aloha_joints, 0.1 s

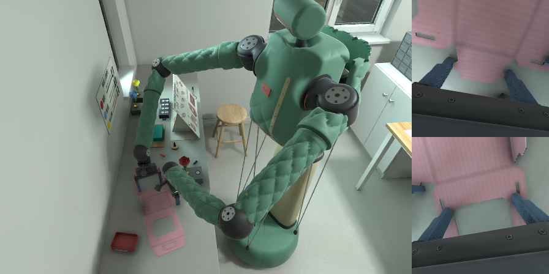R joints 61 53 -99 97 80 -45 -38, 695 -261 17, 5 35 -94, 99 -15 0, 110. L joints 66 13 -108 93 63 -70 80, 607 -137 12, 0 0 -100, -15 -99 0, 95. Torso joints 911. Base. Camera 883 675 1244, -36 -62 -69, -86 51 -1
[1.155, 0.221, -1.886, 1.623, 1.107, -1.217, 1.399, 0.87, 1.071, 0.921, -1.722, 1.700, 1.395, -0.781, -0.660, 1.00, 0.911, 0.000, 0.000, 0.000]

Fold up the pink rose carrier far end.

[1.153, 0.221, -1.888, 1.623, 1.097, -1.213, 1.404, 0.81, 1.069, 0.919, -1.723, 1.698, 1.393, -0.780, -0.660, 1.00, 0.911, 0.000, 0.000, 0.000]
